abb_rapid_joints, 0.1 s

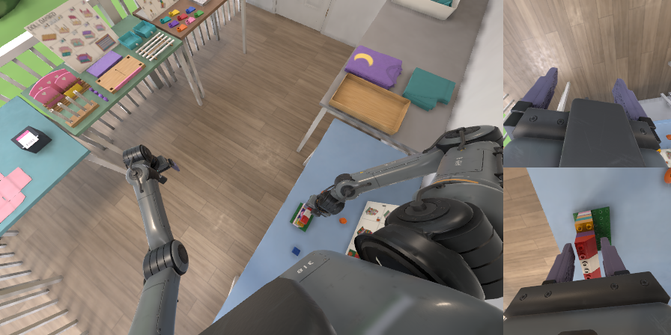R joints 14 76 -85 127 -29 -48 -3, 116 -312 910, 0 0 -100, -91 -41 0, 44. L joints 32 -3 -4 61 -3 -93 8, 607 189 980, 0 0 -100, 0 -100 0, 94. Torso joints 706. Base. Camera 205 -28 1730, 27 -17 -95, -53 -85 0
T_ROB_R: MoveAbsJ [14.3,76.2,-85.4,127.5,-28.9,-47.8,-3.2], vmax, fine, tool0;
T_ROB_R: g_MoveTo 44.2;
T_ROB_L: MoveAbsJ [32.2,-3.0,-4.4,61.0,-3.1,-93.3,8.4], vmax, fine, tool0;
T_ROB_L: g_MoveTo 94.0;
Set_torso [705.5];
Set_base [0.0,0.0,0.0];

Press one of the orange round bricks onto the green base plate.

T_ROB_R: MoveAbsJ [14.9,80.2,-84.3,131.5,-31.1,-46.4,0.1], vmax, fine, tool0;
Set_base [-0.1,0.0,0.0];
